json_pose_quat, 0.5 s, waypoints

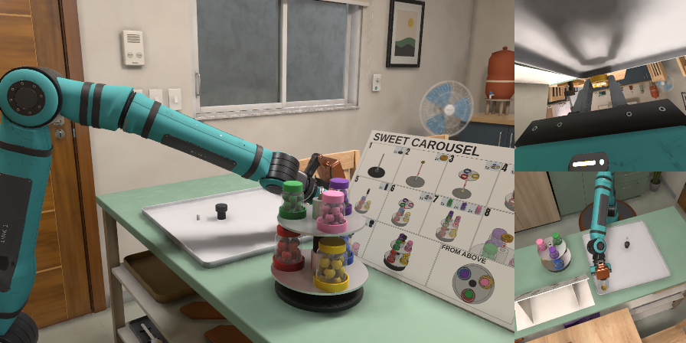R 898 -103 41, 81 12 -57, -14 99 0, 29. Camera 328 -1010 400, 34 91 -23, 94 -35 0
{"arm": {"position": [0.898, -0.103, 0.041], "rotation": [0.463, -0.061, 0.884, 0.033], "gripper": 0.029}}

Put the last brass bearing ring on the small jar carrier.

{"arm": {"position": [0.801, -0.164, 0.169], "rotation": [0.462, 0.056, 0.885, -0.029], "gripper": 0.000}}
